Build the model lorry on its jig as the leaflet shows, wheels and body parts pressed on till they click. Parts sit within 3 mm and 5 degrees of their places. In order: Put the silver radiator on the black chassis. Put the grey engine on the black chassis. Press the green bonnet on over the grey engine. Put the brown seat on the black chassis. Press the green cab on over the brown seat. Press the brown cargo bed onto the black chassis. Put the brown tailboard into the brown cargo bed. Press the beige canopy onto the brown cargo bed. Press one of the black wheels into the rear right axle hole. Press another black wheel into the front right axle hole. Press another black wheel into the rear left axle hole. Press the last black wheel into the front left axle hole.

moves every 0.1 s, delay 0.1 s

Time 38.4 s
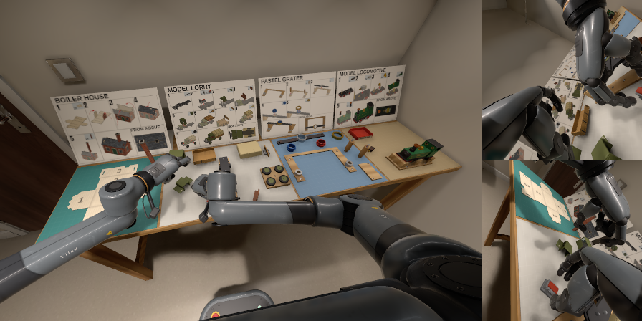C547 R467638335513598518418501558037t517520623i526573624m506574624r487540567e570598298 L439619351501578563438550440026t517483607i527425609m506456575r487460567e374577235

hold
R501510502t500504500i500497500m500496500
R501519503
R501515502t499500500i500500501m500499500
Rt500505499i500498500m500499500r500500499 L500500500
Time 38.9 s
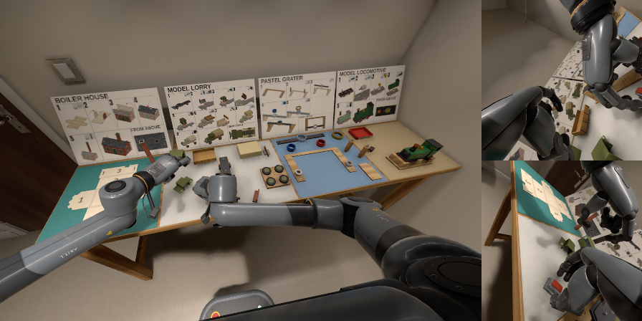C547 R468642336513598518418500558032t517523623i526571624m506571624r487540567e570599297 L439619351501578563438550440026t517483607i527425609m506456575r487460567e374577236

Rt500501500i500499500m500499501r500499500
Rt501505499i500496499m500498500r500500499
Rt500500501i500498500r500500501
Rt500503501i500496500m500495500
Ri500496500
Rt500504500i500496500m500496500
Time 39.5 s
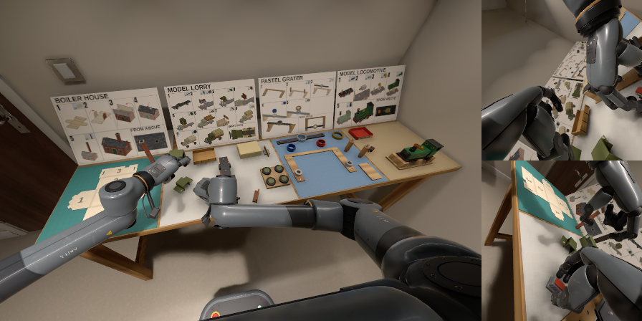C547 R468644336513598518418500558024t517527624i525567625m506567624r487540567e570599296 L439619351501578563438550440026t517483607i527425609m506456575r487460567e374577235

Rt500505500i500496500m500495500
Rt500505500i500496500m500495500
Rt500505500i500496500m500495500
Rt500502499i500499500m500499500
Rt501509497i500497499m500497498r500500498
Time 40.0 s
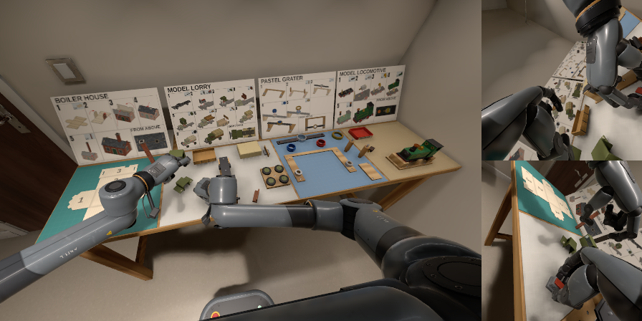C547 R468643336513598518418500558015t517530624i525562625m506562625r487540567e570599296 L439619351501578563438550440026t517483607i527425609m506456575r487460567e374577235

Rt501516495i500494498m500494497r500500497
R500498500t502520493i499491497m500491496
R501488500500497500500r500500497
R501477500501493500500i499490497m500490496r500500497
R502473499501488500500r500500497e510482513
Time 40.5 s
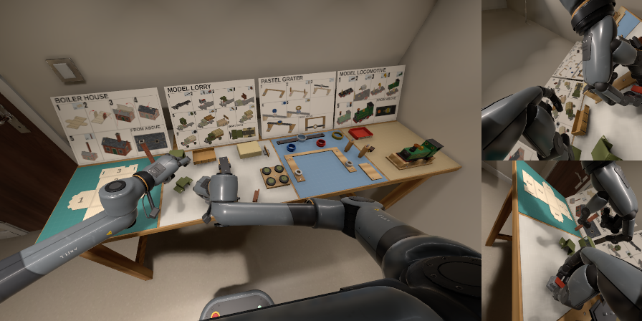C547 R468640336512598518416500555013t517533623i525562625m506562624r487540563e571599297 L439619351501578563438550440026t517483607i527425609m506456575r487460567e374577235

R502474499500483500500r500500497
R505476500499481500500
R508478501500481500500r500500497
R513482501500481500500
R517486502500481500500
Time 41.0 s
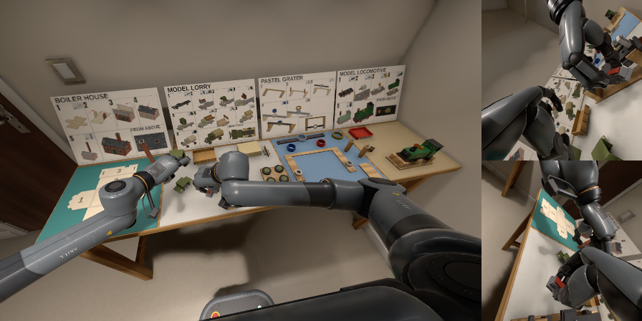C547 R470627336505597522403500525013t517533623i525562625m506562624r487540559e578587303 L439619351501578563438550440026t517483607i527425609m506456575r487460567e374577235

R522490503499481500500r500501498
R526492504499481500500 L501500500
R527494504500481501500
R526496504500482500500r500502499
R520501503499486500500
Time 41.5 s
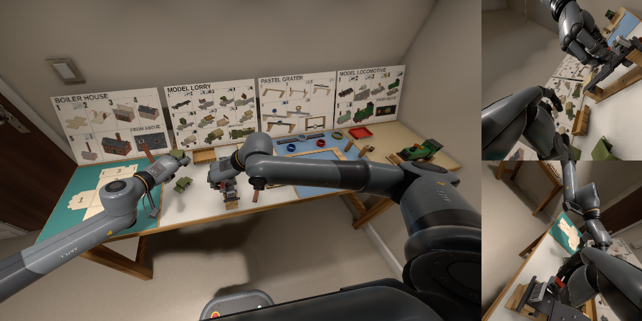C547 R483621338496597523401499489013t517533623i525562625m506562624r487541557e591573303 L439619351501578563438550440026t517483607i527425609m506456575r487460567e374577236

R512506502499491500500 L499500500
R505505501
hold
hold
hold
R500501501498499501500
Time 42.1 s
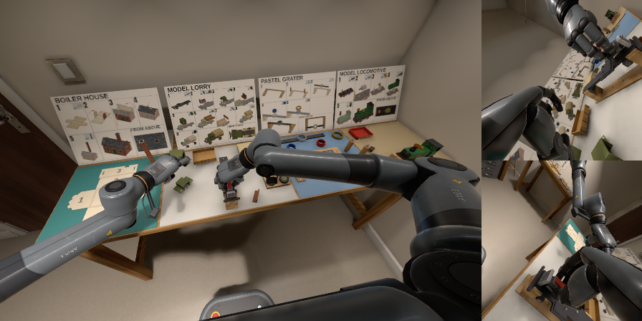C547 R487623339494597522402499478013t517533623i525562625m506562624r486543556e595569302 L439619351501578563438550440026t517483607i527425609m506456575r487460567e374577235

R500502502496498501500
R500503501
R500503500
R500504500
R500505500
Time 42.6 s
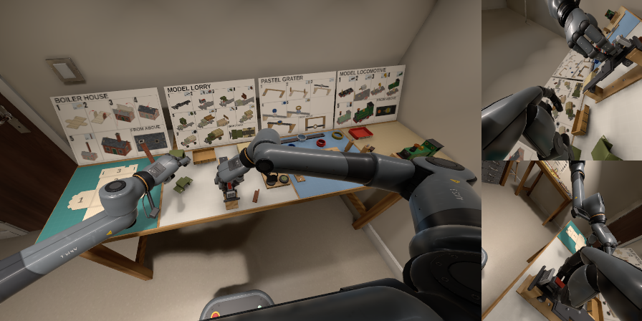C547 R487624339493598518403497476013t517533623i525562625m506562624r486543556e594569302 L439619351501578563438550440026t517483607i527425609m506456575r487460567e374577235

R501505500
R501504500
R501503500
hold
hold
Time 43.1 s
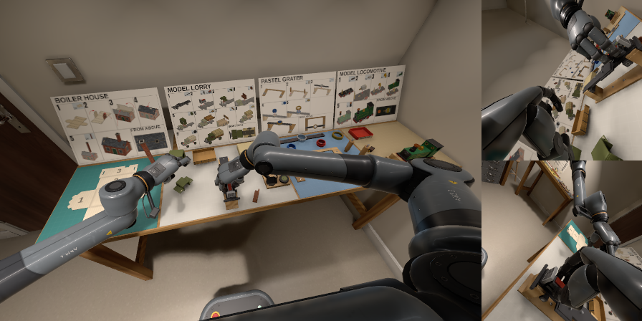C547 R487626339493598518403497476013t517533623i525562625m506562624r486543556e594570302 L439619352501578563438550440026t517483607i527425609m506456575r487460567e374577236

Lt500500501i500499501m500500501
L501500500t500504508i500493509m500499512
Lt500514514i501481515m500487533
Lt500525513i502476512m500458546
Lt500524507i502482505m500445537
Lm500451516
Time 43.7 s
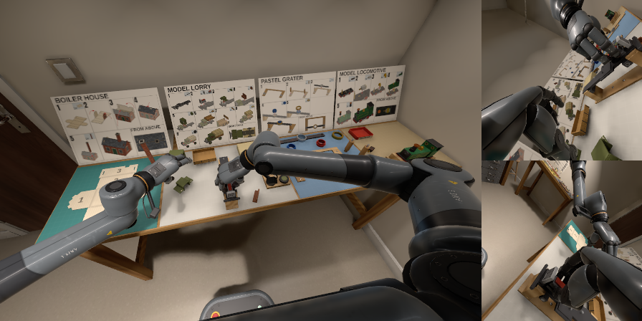C547 R487626339493598518403497476013t517533623i525562625m506562624r486543556e594570302 L439619351501578563438550440068t517502623i528402624m506433618r487460567e374577236

Lt500507499i501495499m500472502
hold
hold
Rt501509497i500494498m500495498 L505506499499495498500t500495501i499509501m500506499
Rt500501500i500499500m500499500 L512513498498490497500t500490501i499515501m500511499
